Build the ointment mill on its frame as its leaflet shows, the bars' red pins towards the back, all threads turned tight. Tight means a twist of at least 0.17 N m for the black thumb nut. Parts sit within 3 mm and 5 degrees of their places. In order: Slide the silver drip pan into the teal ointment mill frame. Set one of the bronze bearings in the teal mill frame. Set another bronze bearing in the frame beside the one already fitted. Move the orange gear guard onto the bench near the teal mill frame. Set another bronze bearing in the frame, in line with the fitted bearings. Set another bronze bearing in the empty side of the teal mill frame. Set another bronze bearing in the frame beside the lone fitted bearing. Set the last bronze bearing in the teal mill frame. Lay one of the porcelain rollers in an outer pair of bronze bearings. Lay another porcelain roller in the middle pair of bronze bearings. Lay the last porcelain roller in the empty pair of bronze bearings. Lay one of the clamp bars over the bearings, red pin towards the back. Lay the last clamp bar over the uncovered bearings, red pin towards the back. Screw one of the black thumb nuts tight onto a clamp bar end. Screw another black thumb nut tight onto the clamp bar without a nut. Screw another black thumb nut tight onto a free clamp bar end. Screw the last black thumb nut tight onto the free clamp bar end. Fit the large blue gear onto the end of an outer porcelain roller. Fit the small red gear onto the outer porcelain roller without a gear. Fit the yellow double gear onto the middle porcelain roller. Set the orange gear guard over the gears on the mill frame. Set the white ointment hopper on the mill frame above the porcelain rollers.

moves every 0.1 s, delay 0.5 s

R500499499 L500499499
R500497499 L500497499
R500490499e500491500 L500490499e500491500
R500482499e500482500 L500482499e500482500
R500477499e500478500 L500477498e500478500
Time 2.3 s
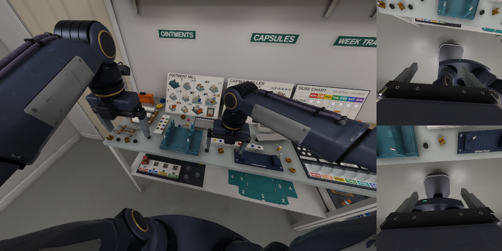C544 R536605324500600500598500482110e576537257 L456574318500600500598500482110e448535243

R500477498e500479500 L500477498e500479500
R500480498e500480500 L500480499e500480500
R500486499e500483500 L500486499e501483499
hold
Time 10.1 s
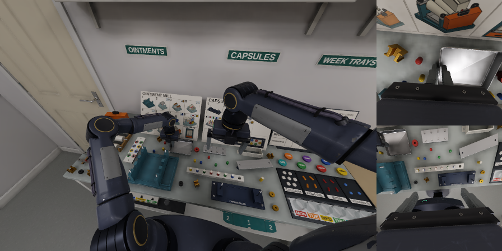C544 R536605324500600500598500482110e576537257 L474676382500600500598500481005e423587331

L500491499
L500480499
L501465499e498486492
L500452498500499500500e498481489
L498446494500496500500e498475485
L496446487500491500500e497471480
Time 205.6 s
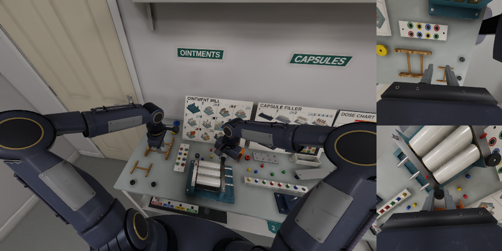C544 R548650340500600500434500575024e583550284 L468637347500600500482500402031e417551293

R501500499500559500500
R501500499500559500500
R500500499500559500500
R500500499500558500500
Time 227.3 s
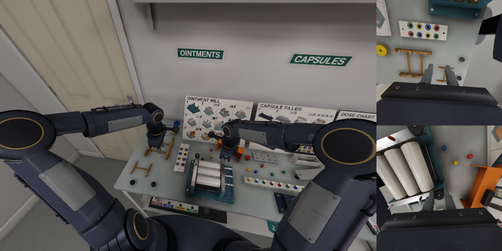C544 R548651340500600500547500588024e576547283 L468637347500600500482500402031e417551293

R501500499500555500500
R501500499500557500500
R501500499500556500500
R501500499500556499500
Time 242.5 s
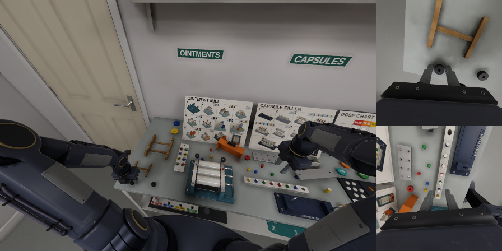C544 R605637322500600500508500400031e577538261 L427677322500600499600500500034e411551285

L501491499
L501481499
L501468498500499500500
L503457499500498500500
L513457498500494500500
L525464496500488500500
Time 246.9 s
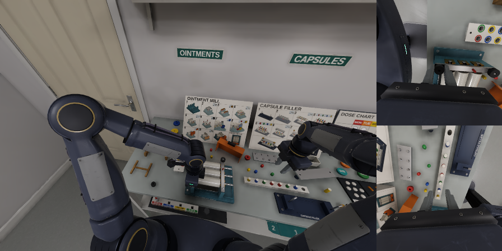C544 R605637322500600500508500400031e577538261 L507650311500600500518500598024e442548305

L500499500500557499500
L500499499500557499500e491514516
L500499499501558500500
L499499499500557500500e493516516
L499499499500556500500
L499499499500556500500e493519516
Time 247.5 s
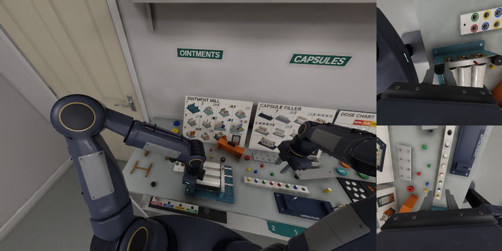C544 R605637322500600500508500400031e577538261 L507650311500600500551501586024e441550308

L499499499500556500500
L499499499500558500500e494521517
L498500499500558500500
L498500499500557500500e495522516
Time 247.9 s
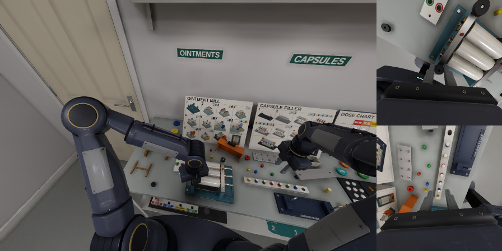C544 R605637322500600500508500400031e577538260 L507650311500600500600500505024e437558316

L498500499500557500500
L498500499500557500500e496524515
L498500499500557500500
L497500500500558500500e498524512
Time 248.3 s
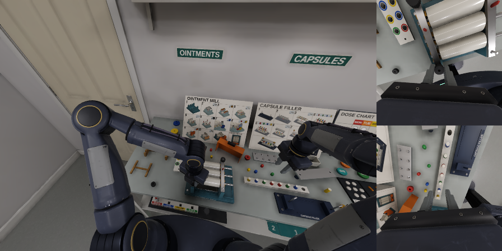C544 R605637322500600500508500400031e577538260 L507650311500600500577500436024e435565322

L497500500501557500500e498525512
L497500500501556500500
L498500500501557501500e501522511
L498500501501556500500
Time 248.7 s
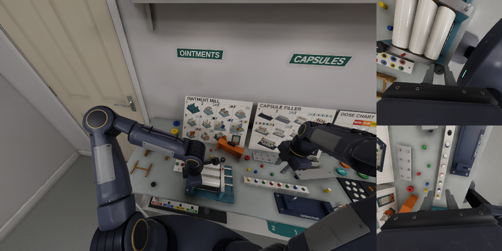C544 R605637322500600500508500400031e577538261 L507650311501600500490500400024e433577330

L498500501501558500500e502523509
L498500501501558500500
L498500501501556500500e503522507
L499500501501556500500
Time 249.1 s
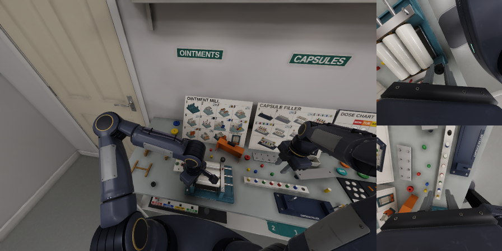C544 R605637322500600500508500400031e577538261 L507650311501600500424500435024e432584334

L499500501501556500500
L499500501501556500500e500503501
L499500501501556500500
L499500501501553500510
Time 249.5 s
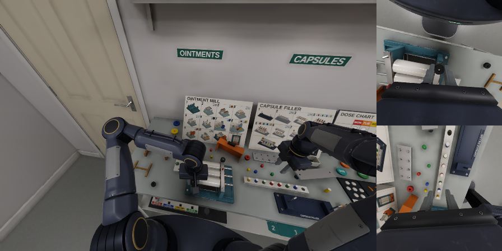C544 R605637322500600500508500400031e577538261 L507651311500600499401501516023e433594338

L499500500501533500508
L500500500501512500500e502506502
hold
hold
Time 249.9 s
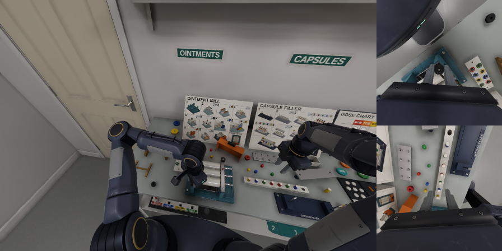C544 R605637322500600500508500400031e577538261 L507650311500600499448501585023e435600339

hold
hold
hold
L499499499500476500500
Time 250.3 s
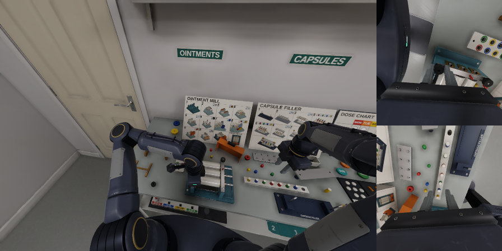C544 R605637322500600500508500400031e577538261 L507651311500600500496500600031e436604340

L499499499500452500500e495485496
L500499499500445500500
L500500499500445500500
L499500499500443500500e495480493
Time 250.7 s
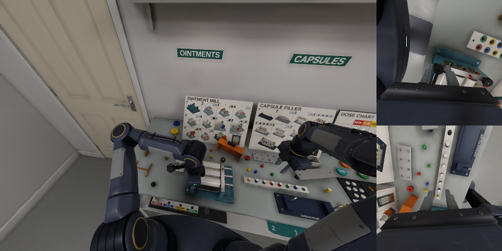C544 R605637322500600500508500400031e577538260 L507651311500600500496500600031e436604340

L499499499500443499500
L500499499500444499500e497481492
L500499499500445500500
L499500499500444500500e499479491
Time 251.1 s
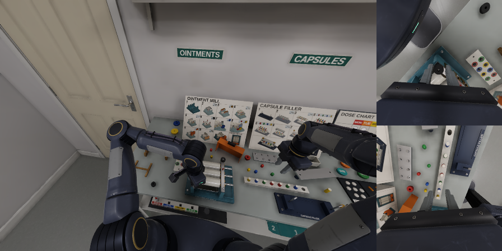C544 R605637322500600500508500400031e577538260 L507650311500600500435500576031e434595338

L499499499500443500500
L499499499500444500500e500480490
L500499499500444500500
L500500499500445500500e502480488
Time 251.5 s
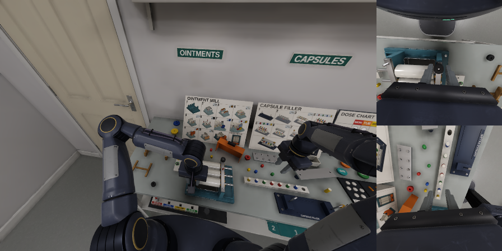C544 R605637322500600500508500400031e577538260 L507650311501600500401501511031e433588335

L500499499500444500500
L499499499500443500500e502479487
L499499499500445500500
L499500499500445500500e504481486
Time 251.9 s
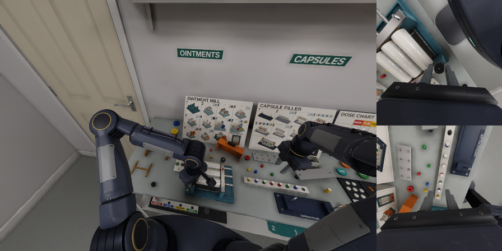C544 R605637322500600500508500400031e577538261 L507651311500600500435500424031e433576329

L500500499500443500500
L500499499500444499500e505483486
L499499499500443499500
L499500499500443500500
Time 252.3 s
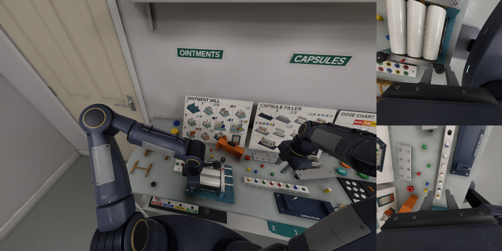C544 R605637322500600500508500400031e577538260 L507650311500600500505500400031e434569325

L500499499500444500500e507486486
L500499499500444500500
L499500499500444500500
L499499499500443500500e507488487
